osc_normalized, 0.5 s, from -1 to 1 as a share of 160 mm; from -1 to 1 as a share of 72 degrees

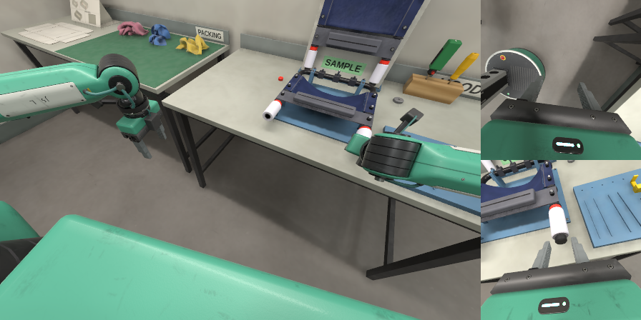R 568 -235 901, 75 -22 -63, -30 -95 -3, 42. L 430 368 893, 0 0 -100, 100 -1 0, 72. Base. Head 15 51. Camera 128 20 1290, 61 16 -78, 26 -97 0

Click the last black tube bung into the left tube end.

[0.048, -0.507, 0.074, 0.272, 0.272, -0.191, 0.23, 0.000, -0.002, 0.001, 0.000, 0.000, 0.000, -0.31, 0.000, 0.000, 0.000, 0.000, 0.000]
